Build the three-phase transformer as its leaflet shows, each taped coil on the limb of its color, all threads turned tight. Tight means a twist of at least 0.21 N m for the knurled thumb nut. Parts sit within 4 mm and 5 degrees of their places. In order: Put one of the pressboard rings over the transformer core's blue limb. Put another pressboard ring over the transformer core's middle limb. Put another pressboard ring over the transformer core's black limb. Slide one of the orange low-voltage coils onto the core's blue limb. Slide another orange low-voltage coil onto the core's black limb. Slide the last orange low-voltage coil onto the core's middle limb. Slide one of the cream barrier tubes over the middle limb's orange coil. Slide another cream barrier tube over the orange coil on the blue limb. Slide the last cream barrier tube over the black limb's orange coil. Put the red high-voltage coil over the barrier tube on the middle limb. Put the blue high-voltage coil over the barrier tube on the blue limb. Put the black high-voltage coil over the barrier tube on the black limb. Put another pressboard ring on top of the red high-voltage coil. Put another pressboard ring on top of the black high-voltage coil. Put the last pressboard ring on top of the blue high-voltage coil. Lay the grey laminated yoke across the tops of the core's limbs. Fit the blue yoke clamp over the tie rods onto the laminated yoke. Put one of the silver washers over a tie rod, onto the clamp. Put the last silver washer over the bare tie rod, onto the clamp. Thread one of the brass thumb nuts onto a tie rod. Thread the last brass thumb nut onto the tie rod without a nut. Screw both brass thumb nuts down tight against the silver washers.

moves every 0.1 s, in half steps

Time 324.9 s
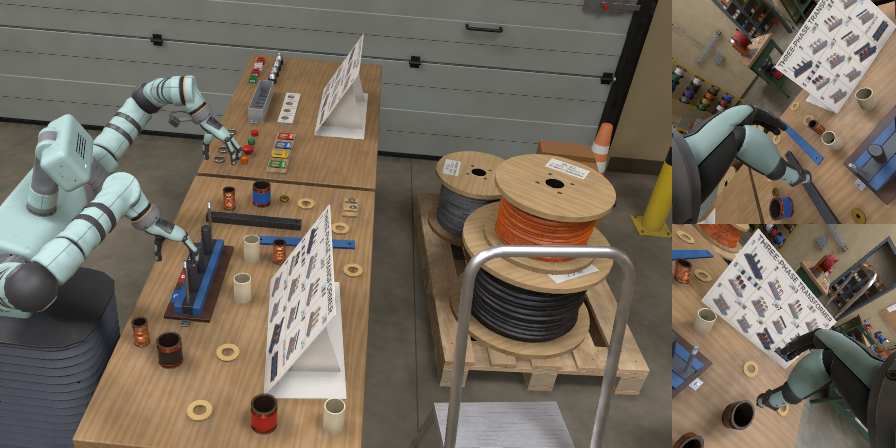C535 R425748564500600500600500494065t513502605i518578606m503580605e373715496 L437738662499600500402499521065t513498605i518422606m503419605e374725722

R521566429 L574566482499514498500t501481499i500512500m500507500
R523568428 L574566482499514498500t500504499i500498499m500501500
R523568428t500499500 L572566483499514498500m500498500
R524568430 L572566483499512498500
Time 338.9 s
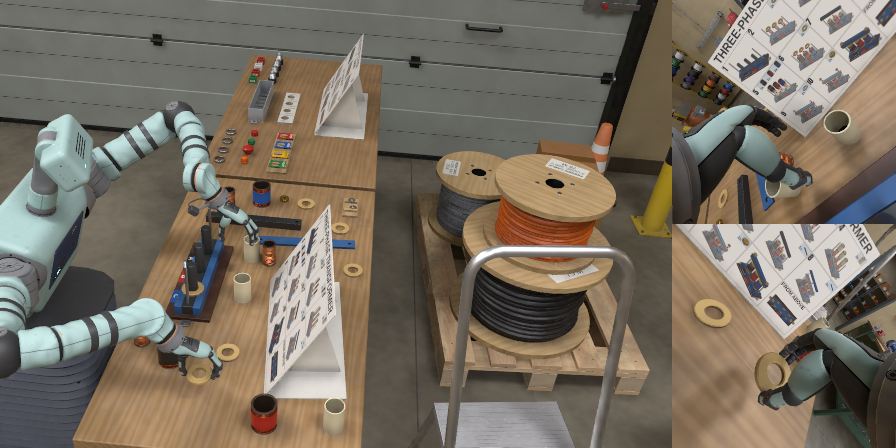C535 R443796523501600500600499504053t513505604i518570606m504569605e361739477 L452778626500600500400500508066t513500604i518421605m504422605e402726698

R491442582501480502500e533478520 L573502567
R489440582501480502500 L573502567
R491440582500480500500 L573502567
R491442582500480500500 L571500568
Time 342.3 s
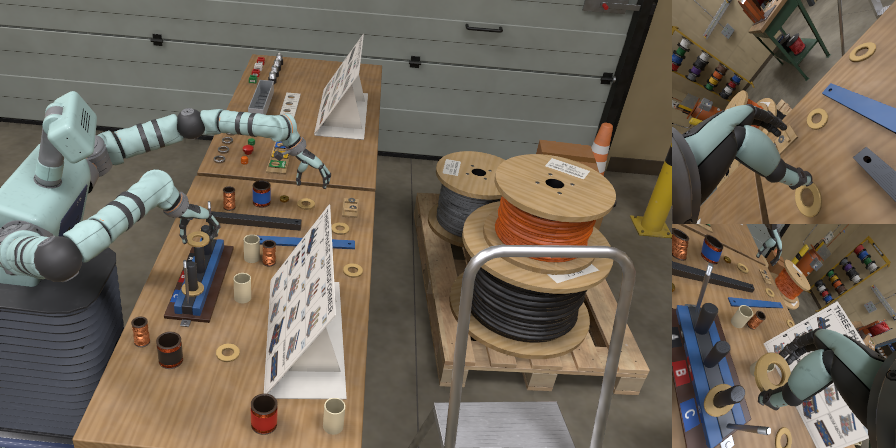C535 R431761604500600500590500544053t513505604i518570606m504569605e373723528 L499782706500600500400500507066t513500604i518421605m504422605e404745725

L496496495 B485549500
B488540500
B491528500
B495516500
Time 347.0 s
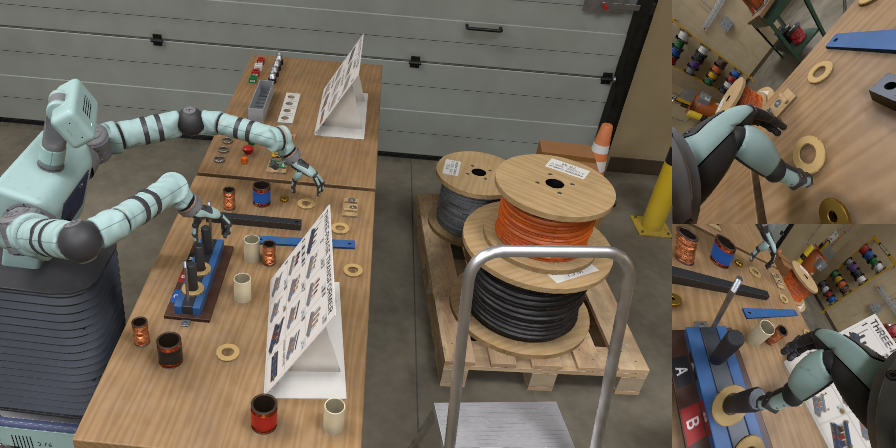C535 R434777627500600500590500544065t512500604i518578606m503577605e378729553 L495801726500600500400500506068t513501604i518421605m504421605e400755747

R579514544m500501500
R583528547
R583534547
R582538545
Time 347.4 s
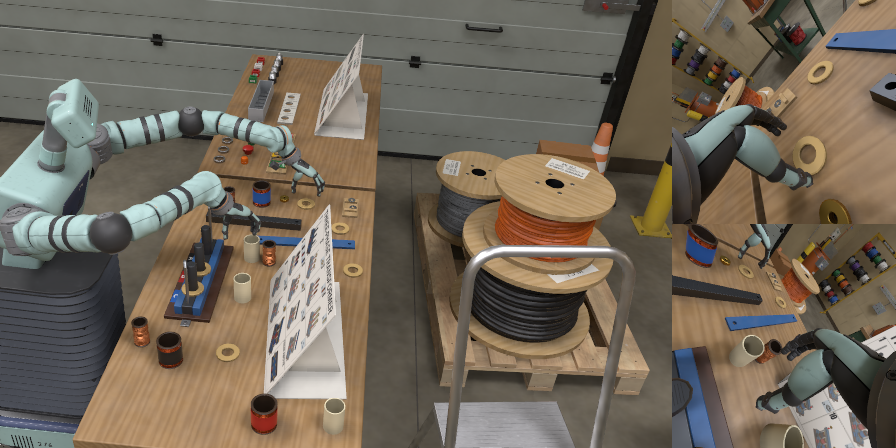C535 R452781637499600500590501545066t512500604i518578605m503579605e390734568 L495802726500600500400500506068t513501604i518421605m504421605e400755747

R574536540
R563530535
R548522527
R534516518
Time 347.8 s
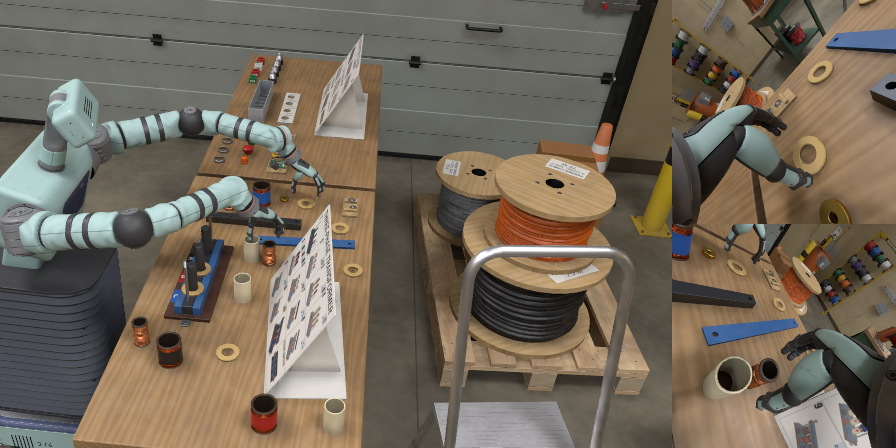C535 R468789646499600500590501545066t512500604i518578605m503579605e397741583 L495802726500600500400500506068t513501604i518421605m504421605e400754747

R517508507
hold
hold
hold
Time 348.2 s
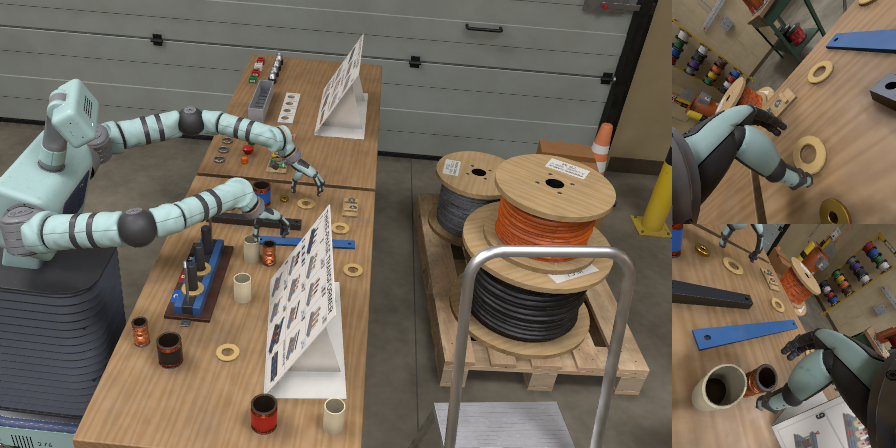C535 R472791648500600500590500544066t512500604i518578605m503579605e398743585 L495802726500600500400500506068t513501604i518421605m504421605e400754747

L495510498
L495526498
L497532497499500498500
L497534497
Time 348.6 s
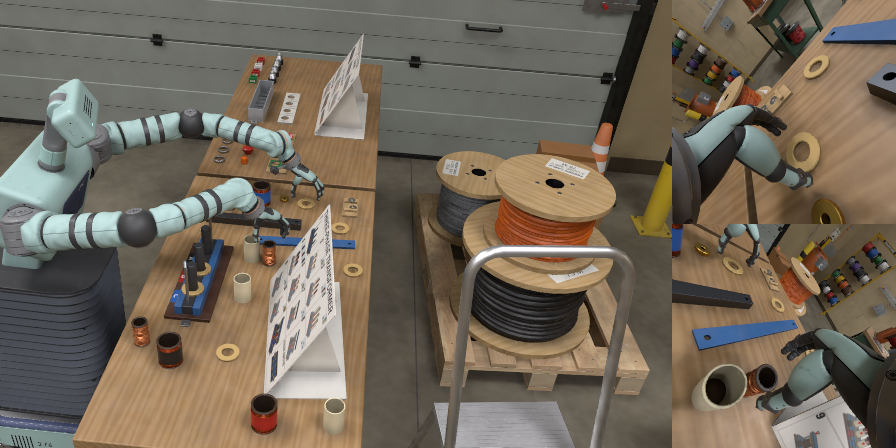C535 R472791648500600500590500544066t512500604i518578605m503579605e398743585 L495807726500600500400501506068t513501604i518421605m504421605e400757747

L497528497
L495518498
L496506499
hold
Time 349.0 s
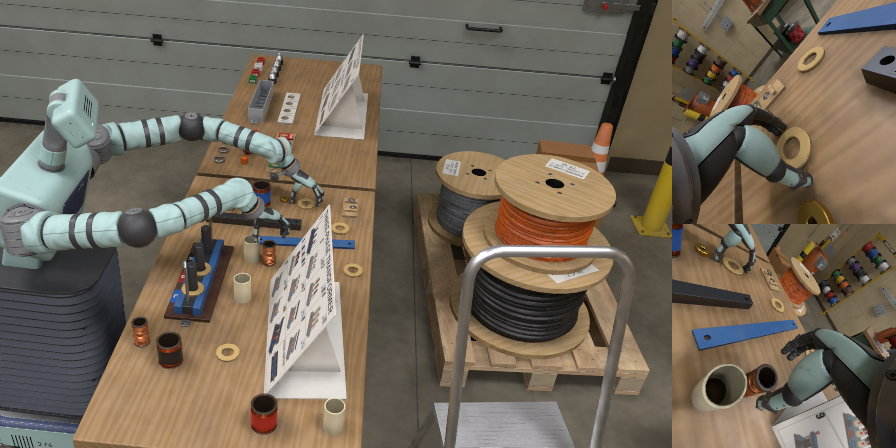C535 R472791648500600500590500544066t512500604i518578605m503579605e398743585 L495812726501600500400501506068t513501604i518421605m504421605e400759747

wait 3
L496500499
hold
Lm499499501
hold
hold
L497500499t500493500i500505500m500506500
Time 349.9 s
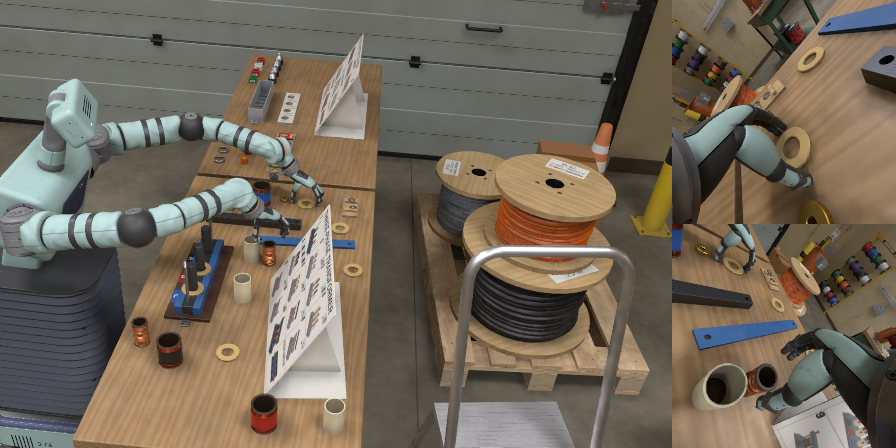C535 R472791648500600500590500544066t512500604i518578605m503579605e398743585 L495812726501600500400501507068t513501604i518421605m504421605e400760747

Lt500488500i500511500m500511500
Lt500487500i500511500m500512500
Lt500498500i500499500m500501500
Lt500494500i500501500m500498500
Lt500492500i500503500m500498500
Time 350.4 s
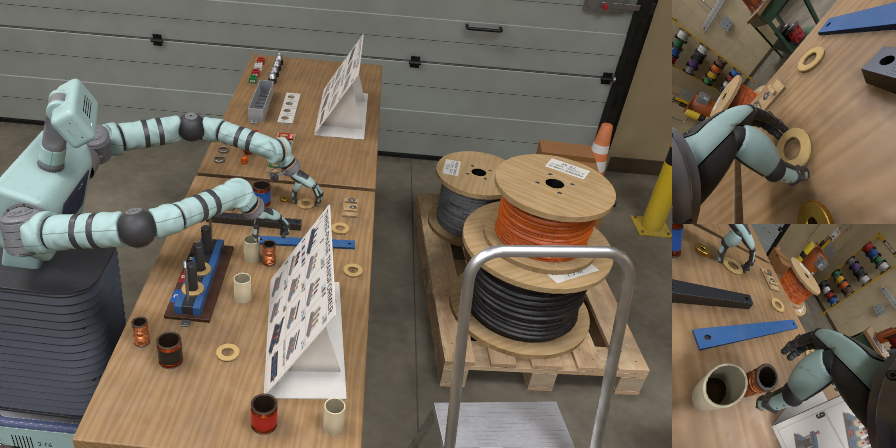C535 R472791648500600500590500544066t512500604i518578605m503579605e398743585 L495812726501600500400501506055t513494604i518427606m504427605e400760747

Lt500492500i500505500m500501500
Lt500492500m500502500
hold
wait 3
L496490499
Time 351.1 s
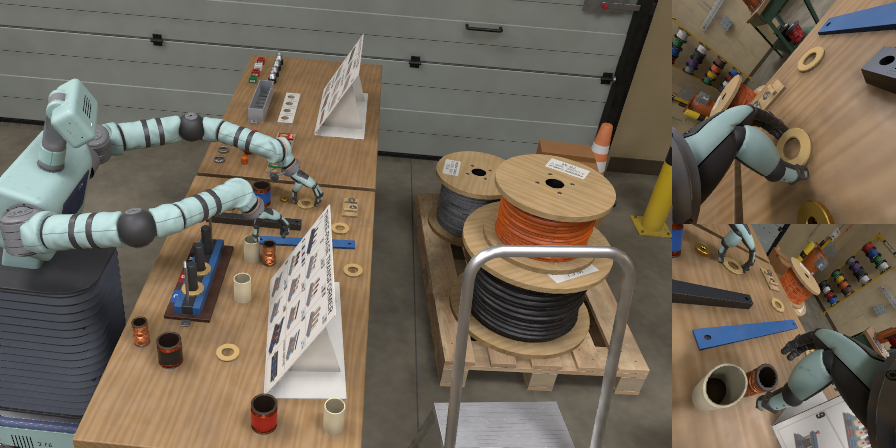C535 R472791648500600500590500544066t512500604i518578605m503579605e398743585 L495812726501600500400501506053t513493604i518428606m503427605e400760747

L496472499e504486492
L497460499500500500500
L495460498
L495472498
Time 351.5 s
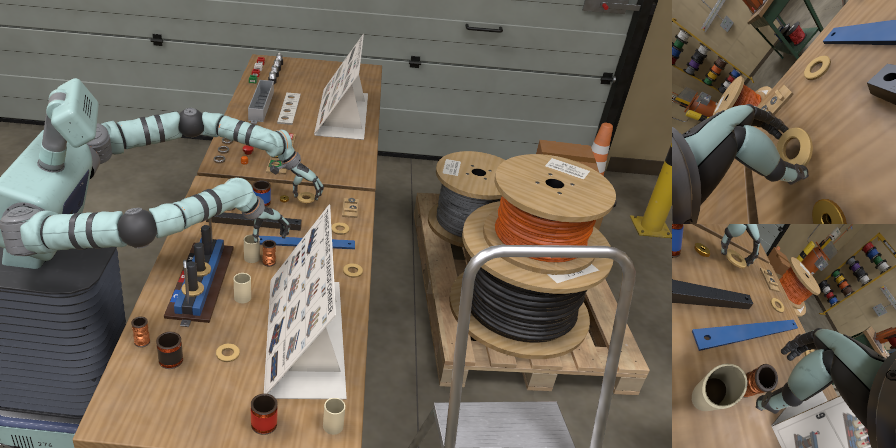C535 R472791648500600500590500544066t512500604i518578605m503579605e397743585 L495805726501600500400501506052t513493604i518428606m504428605e400756747

L495486498
hold
hold
hold
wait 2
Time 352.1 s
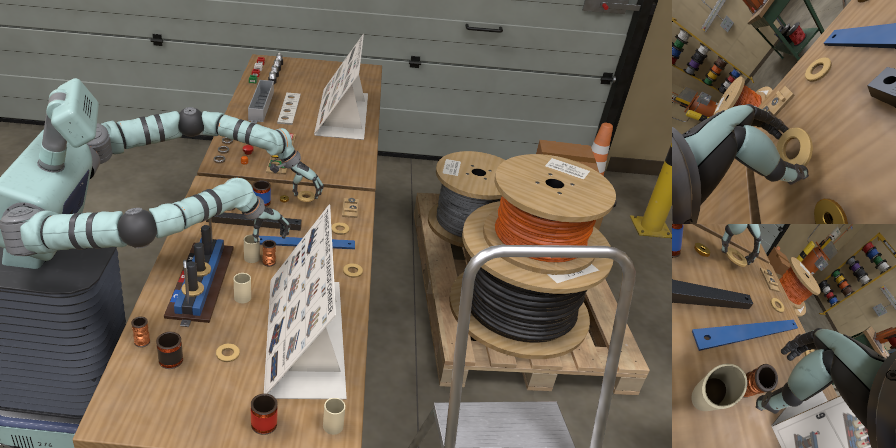C535 R472791648500600500590500544066t512500604i518578605m503579605e397743585 L495804726500600500400500506052t513493604i518428606m504428605e399755747

L496496499
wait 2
R497520499t500504500i500496500m500497500 Lt502493500i499505500m500502500
R497540497t500509500i500490500m500492500
R497540497t500513500i500487500m500488500
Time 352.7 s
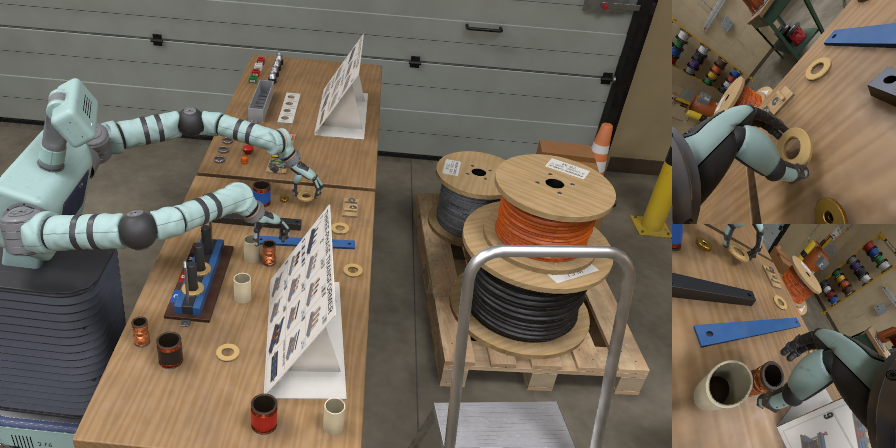C535 R472794648500600500590500544062t513502604i518576605m503577605e398745585 L495804726500600500400501506052t513493605i518428606m503428605e399755747

R497532497t500512500i500487500m500488500
R497516499t500511500i500488500m500488500
Rt500510500i500493500m500489500
R497498497t500497500i500501500m500495500 Lt499493500i500505500
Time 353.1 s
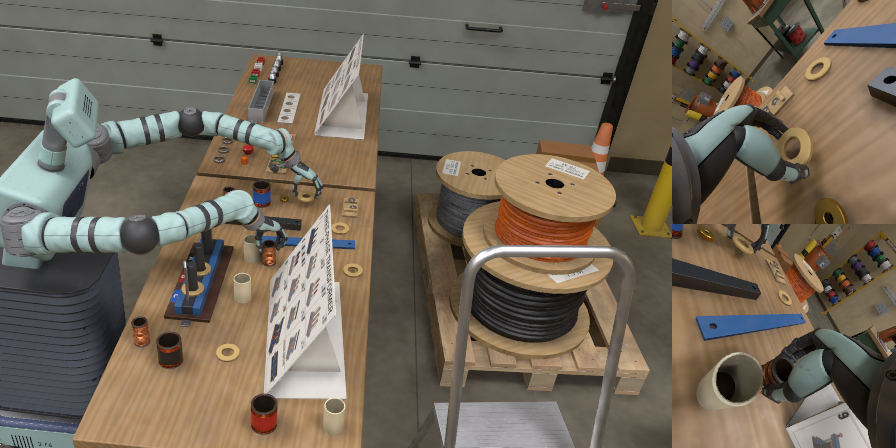C535 R472800648500600500590500544034t512514605i518561606m503561606e398747585 L495804726500600500400501506052t514493605i517428606m503428605e399755747

Rt501500500i500498500m500499500
R497496497t501506499i500494499m500498499
R497492499t501512498i499492498m500497498
Rt500513497i499492498
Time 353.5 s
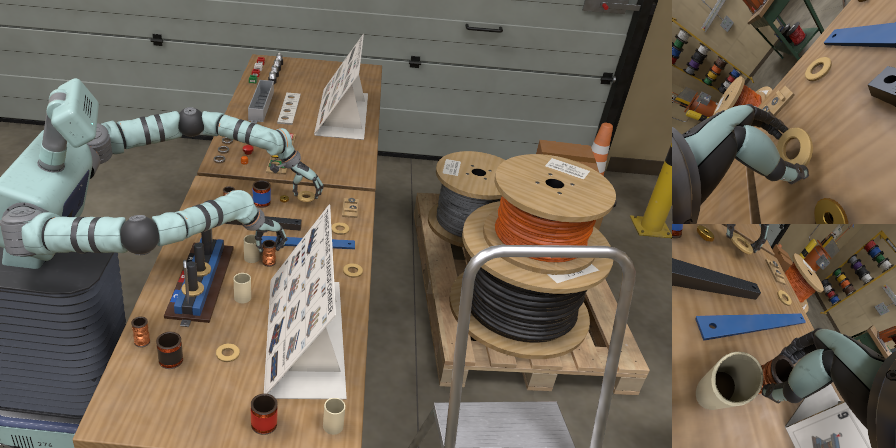C535 R472800648500600500590500544034t513514605i518560605m503560606e398747585 L495804726500600500400500506052t513493605i518428606m503428605e399755747

Rt500513498m500497499
R495494498t500513498i500491498m500496499
Rt501513498
R497490497
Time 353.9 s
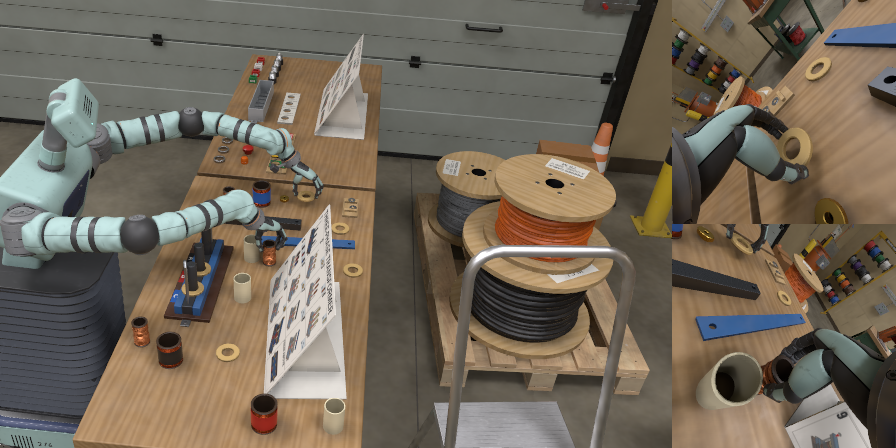C535 R472800648500600500590500544033t512515604i518560605m503560605e398747585 L495804726500600500400500506052t513493605i518428606m503428605e399755747

R497472499
R496448499
R492426496500502500500
R491418493
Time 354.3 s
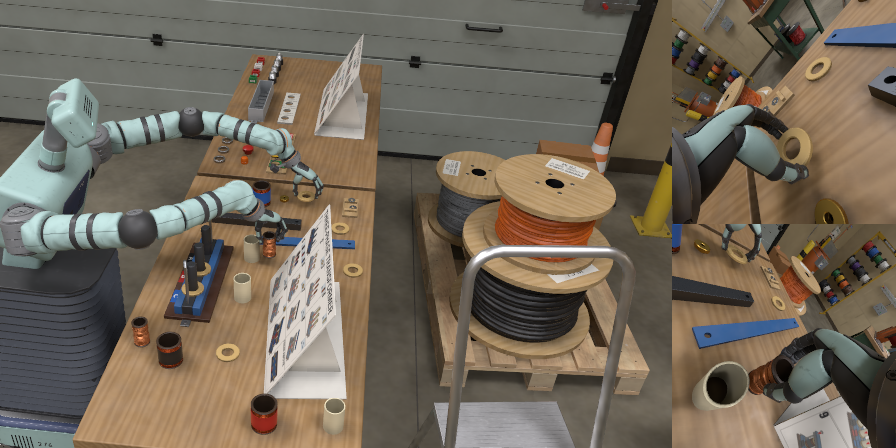C535 R472790648500600500590500544033t512515604i518560605m503560605e397742585 L495804726500600500400500506052t513493605i518428606m503428605e399755747

R483426481500504500500
R471438466500508500500
R456446448500512500500
R445452435500514500500 L494492494
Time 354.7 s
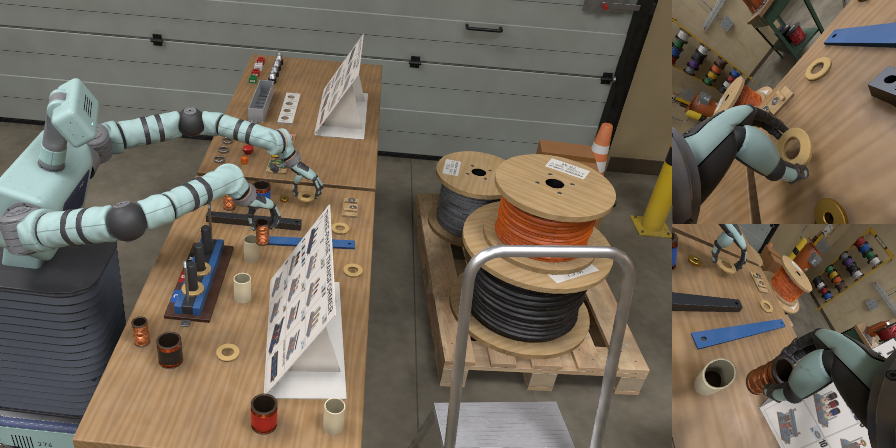C535 R467778642500600500592500540033t512515604i518560605m503560605e393733577 L495804726500600500400500506052t513493605i518428606m503428605e399755747

R438456427500516500500 L481484481
R435454425500518500500 L466474465
R435454425499518503500 L454462448
R435456424499518503500 L444458437
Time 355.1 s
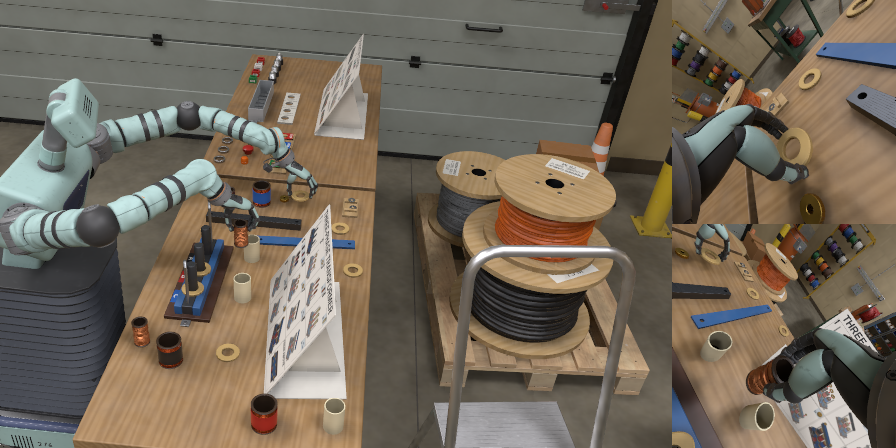C535 R455768627501600500596499528033t512515604i518560605m503560605e381725560 L490801721501600500400501506052t513493605i518428606m503428605e397751751

R435458424499516503500 L438454429
R437458425499516503500 L437450425
R437456425501518502500 L437450425e497462491
R435456425501518502500 L435450425e499462485
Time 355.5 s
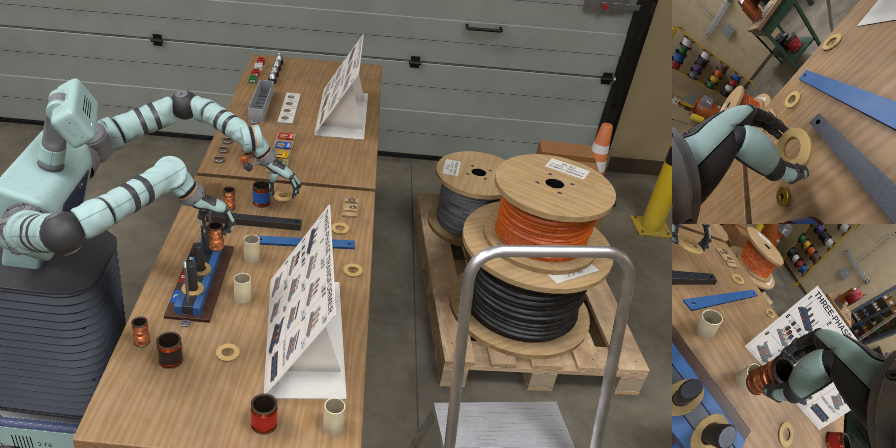C535 R439758608501600501599499513033t512515604i518560605m503560605e367721547 L476790703501600500400501506052t513493605i518428606m503428605e394742753

R435460425499518503500 L435450424e503462478
R435468425499518503500 L435450424
R439480430499516503500 L435450424
R448492438498514501500 L437452425
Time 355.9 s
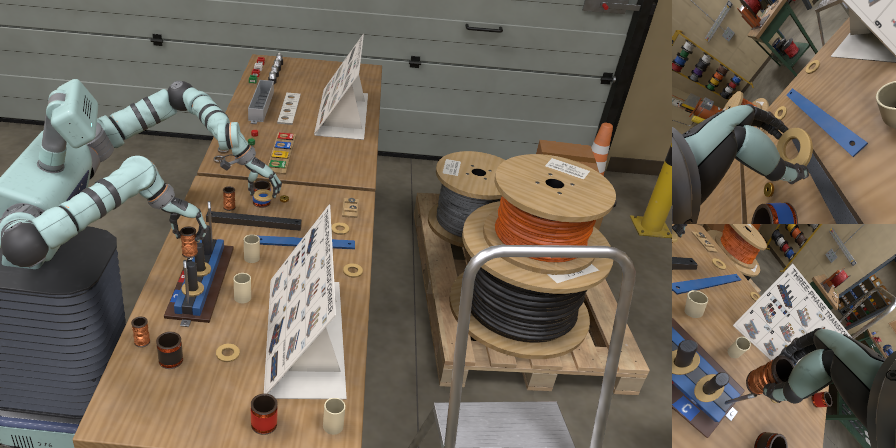C535 R426752591501600501600499500033t512515604i518560605m503560605e352722536 L462779686501600500400501506052t513493605i518428606m503428605e393733749

R460500453498512501500 L437452425
R471504468499510503500 L437450425
R484500485 L438450427
L436454427
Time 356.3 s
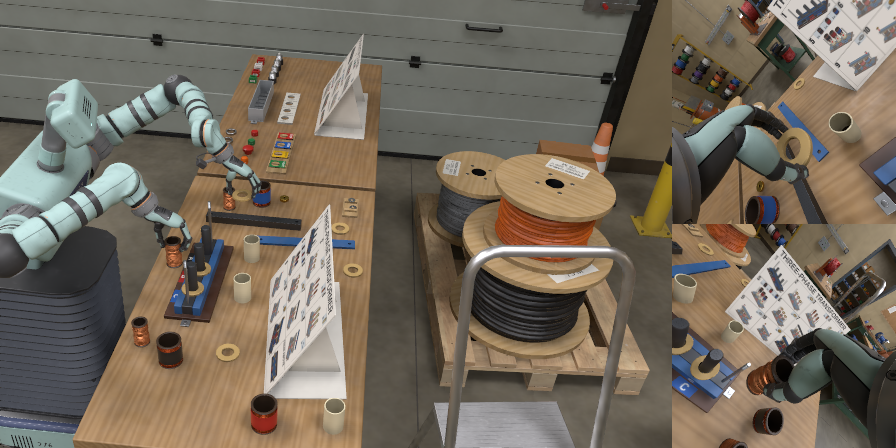C535 R419753583500600500600500493033t512515604i518560605m503560605e345725532 L448769669501600500400501506052t513493605i518428606m503428605e394724740

R496496501 L433462424
L435470424
L439488430
L447508440
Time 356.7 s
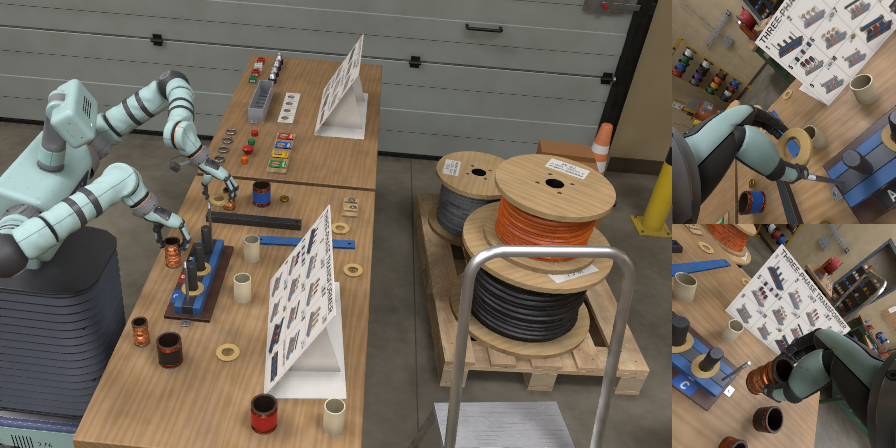C535 R419753583500600500600500493033t512515604i518560605m503560605e345725532 L434764652501600500400501506052t513493605i518428606m503428605e393716727

L459530455
L470546470
L481548483
L489536493
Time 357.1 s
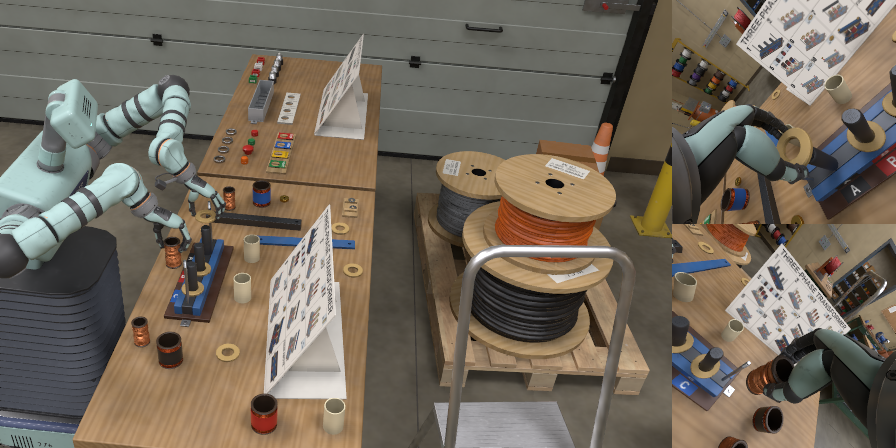C535 R419753583500600500600500493033t512515604i518560605m503560605e345725532 L428773644500600500400500506052t513493605i518428606m503428605e395717719

L495518498
L496504501
hold
hold
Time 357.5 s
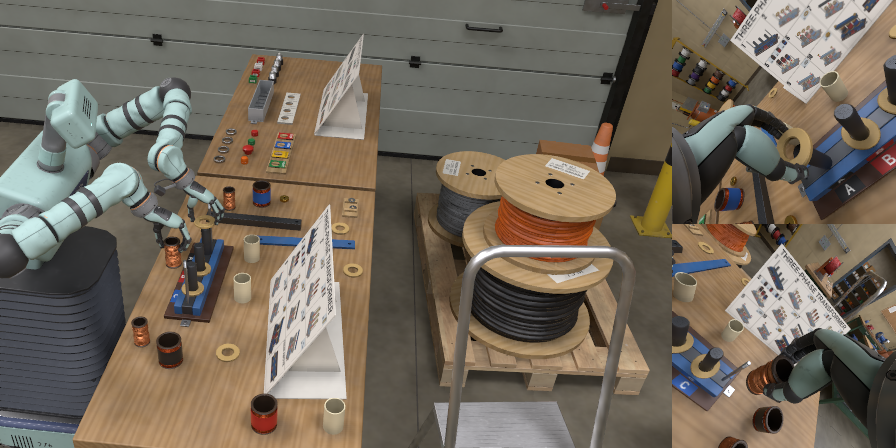C535 R419753583500600500600500493033t512515604i518560605m503560605e345725532 L427776643500600500400500506052t513493605i518428606m503428605e395718719

hold
hold
R499494503 L499498504
R498494505 L502498506
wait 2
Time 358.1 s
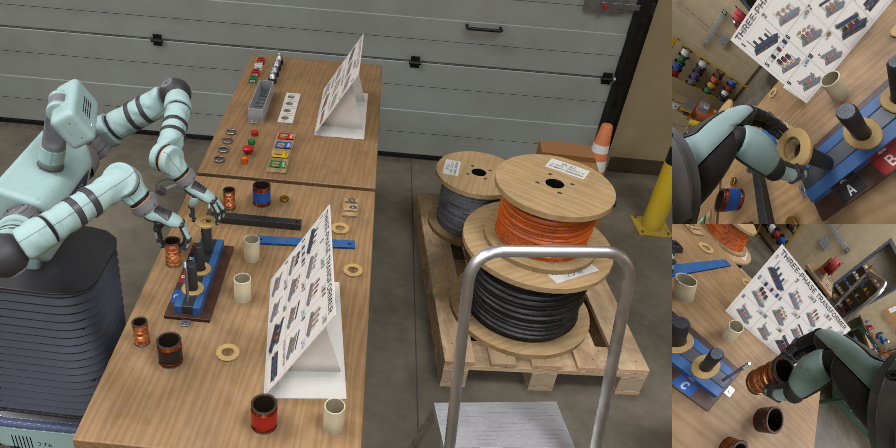C535 R419753584500600500600500493033t512515604i518560605m503560605e345725532 L428776644500600500400500507052t513493605i518428606m503428605e396718719

L497496503
hold
L497500503
L496510501
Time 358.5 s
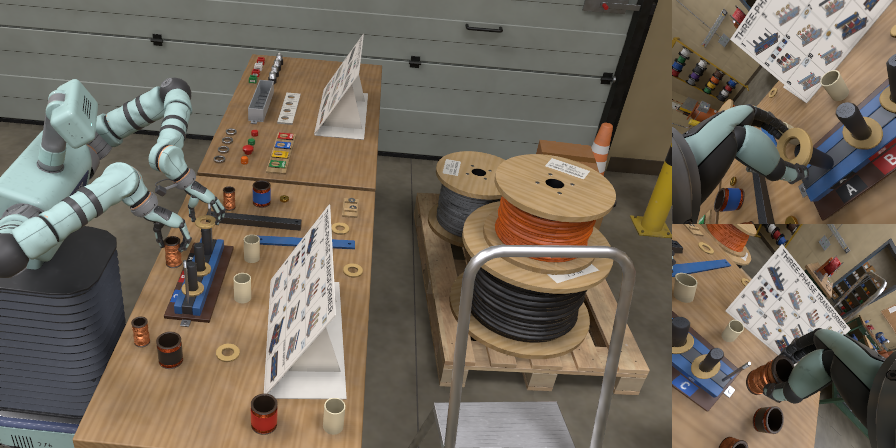C535 R419753584500600500600500493033t512515604i518560605m503560605e345725532 L428777644500600500400500506052t513493605i518428606m503428605e396718719

L496520501
L498522501
L498522501
L496532501
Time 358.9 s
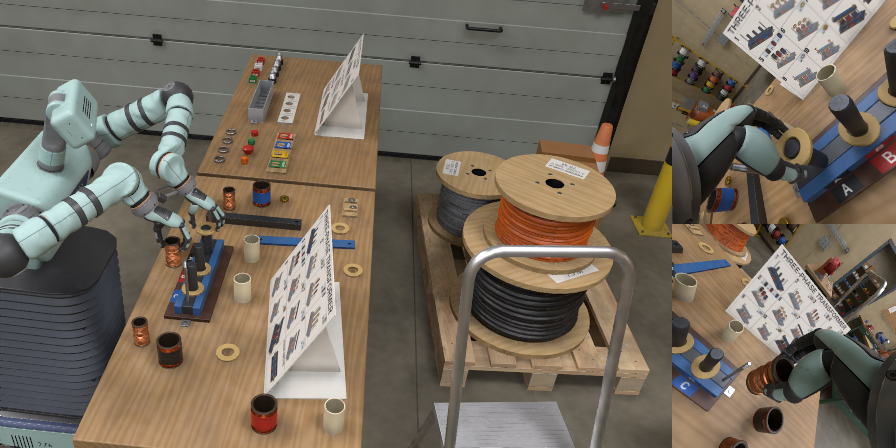C535 R419753584500600500600500493033t512515604i518560605m503560605e345725532 L428783643500600500400500506052t513493605i518428606m503428605e397721718

R497494503 L497542503
L497552503
L499554503
L499544503
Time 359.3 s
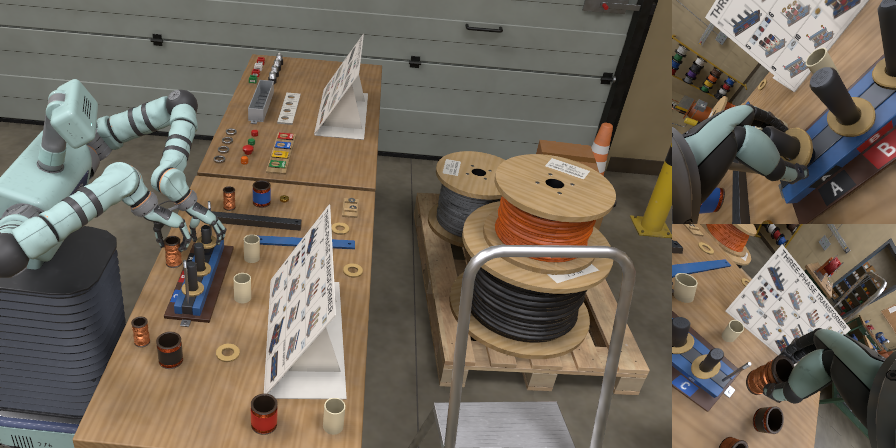C535 R419753584500600500600500493033t512515604i518560605m503560605e345725532 L428795644500600500400500506052t513493605i518428606m503428605e400726717

L497528503
L496510501
hold
hold
Li500505500
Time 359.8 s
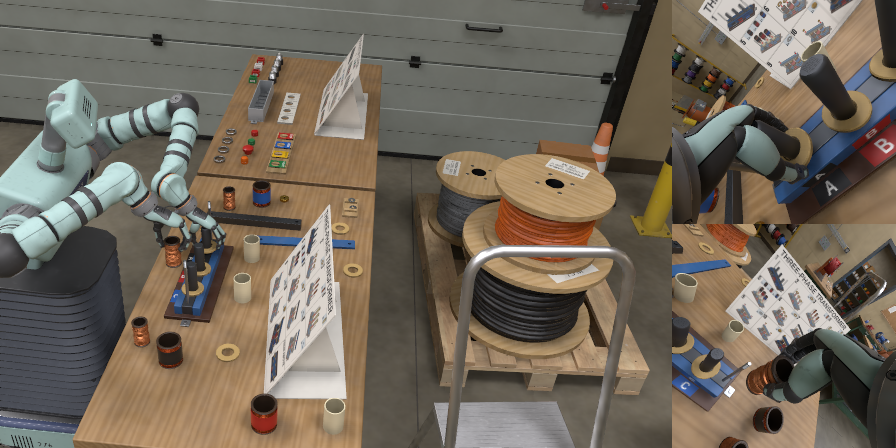C535 R419753584500600500600500493033t512515604i518560605m503560605e345725532 L428797643500600500400500506052t513493605i518428606m503428605e401729716

R501492510500508500500 Lt500497500i500502500m500501500
R502490518500518500500 L499492503t500501500i500499500m500499500
R502490525500526500500 L498472505
R504490528499530498500 L499450509t500502500i500498500m500498500
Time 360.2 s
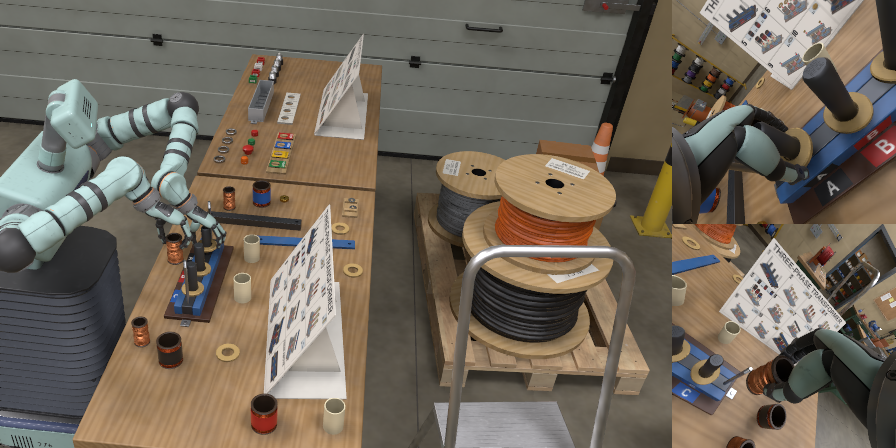C535 R420752586500600500599500484033t512515604i518560605m503560605e349723535 L428796644500600500400500506054t513494605i518427606m503427605e401727717

R507492531499534498500 L500434517500502500500t500502500i500498500m500497500
R507494531500536500500 L498432530500504500500t500506500i500495500m500495500
R508496533500536500500 L502446552500506500500t500505500
R506500534498536501500 L505466575500508500500
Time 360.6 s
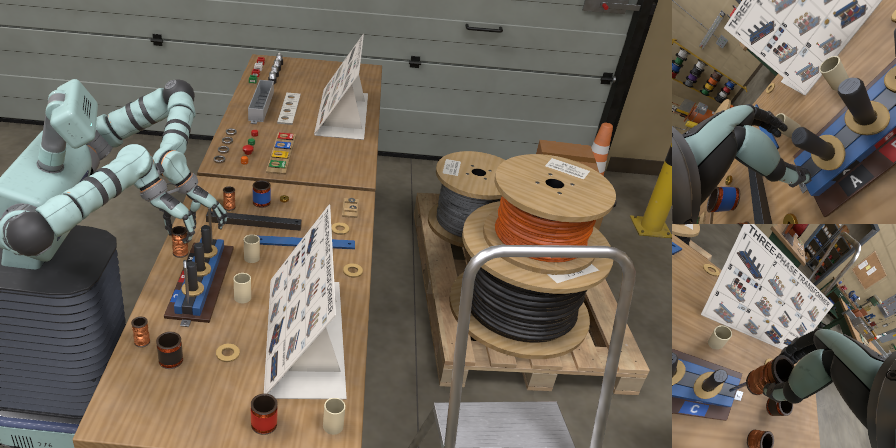C535 R422752593500600500589500455033t512515604i518560605m503560605e357717543 L428782650501600500400501509064t513499605i518422606m503423605e396722726

R508506533498536501500 L508488593501508502500
R508514533500534500500e538480546 L507502602501510502500
R506530530500532500500 L507512604502510499500
R504540524499528498500 L507516604502510499500
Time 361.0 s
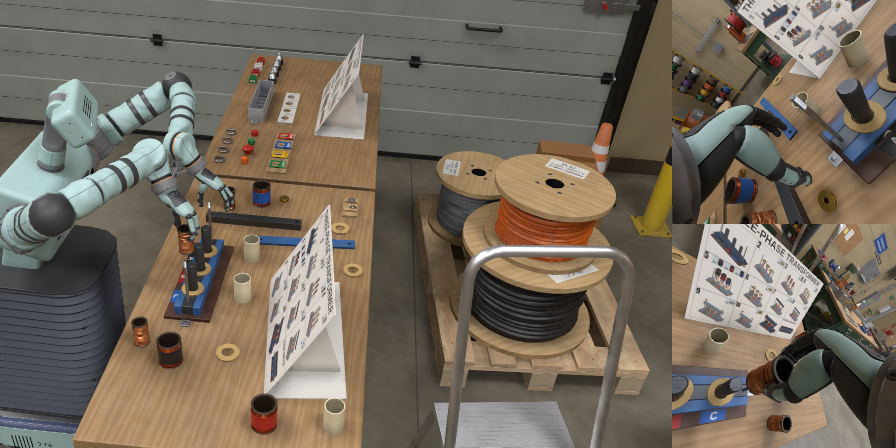C535 R424757600500600500574500433033t512515604i518560605m503560605e365712553 L430782672501600500401501517065t513500605i518422606m503422605e390726749

R502542518499520498500 L507516604501510502500
R500534513500514500500 L507516602501510502500
R498518505500508500500 L507516602502510499500
L507516602500510500500
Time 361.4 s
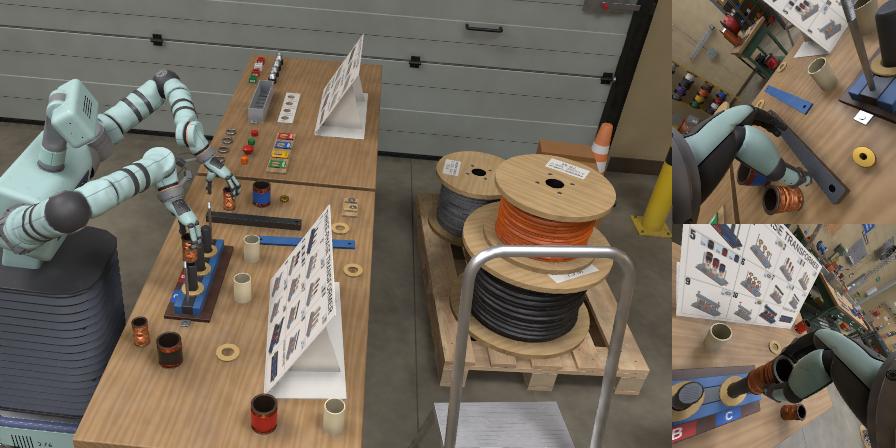C535 R425765603500600499566499425033t512515604i518560605m503560605e370714557 L432787695500600500403500525065t513500605i518422606m503422605e376734769

L508514593500510500500
L505512579502508499500
L504508560503506501500
L502504542501504502500
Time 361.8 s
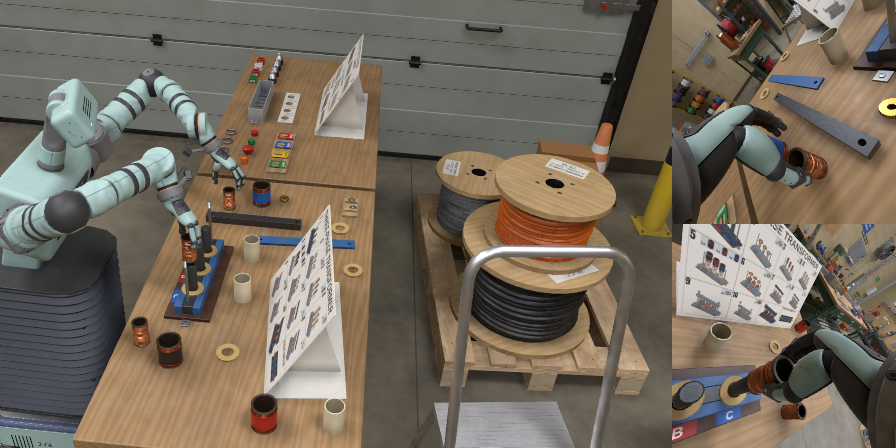C535 R425764603500600499566499425033t512515604i518560605m503560605e370714557 L434790713500600500405500531065t513500605i518422606m503422605e364738778

L501502521500502500500
L498498505
R497496499
L497496499
